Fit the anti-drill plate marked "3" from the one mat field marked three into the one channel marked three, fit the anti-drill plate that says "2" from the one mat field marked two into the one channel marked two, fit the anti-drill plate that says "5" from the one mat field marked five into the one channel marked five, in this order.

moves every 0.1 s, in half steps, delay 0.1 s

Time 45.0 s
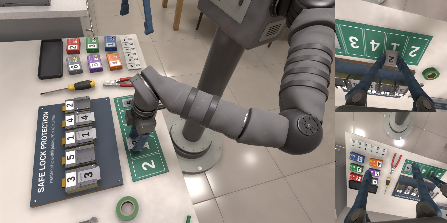C553 R483599418500600500570500428124e452535495 L489651333487599495533500406035e575585310

L428492595501502502500
L428492595
L426492593501502502500
L429492594500502500500
L430492591498504501500
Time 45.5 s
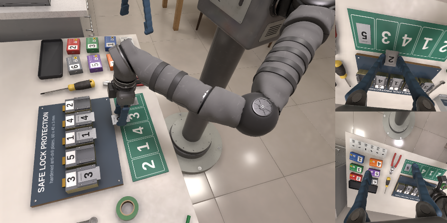C553 R483599418500600500570500428124e452535495 L473649355487599496532500405035e554585322

L430494575
L429496555
L439500529
L452500511
L472502500
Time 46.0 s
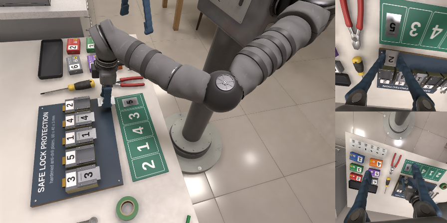C553 R483599418500600500570500428124e452535495 L458648368488599496530500405035e540584334

hold
hold
hold
hold
L496500498
L490500498
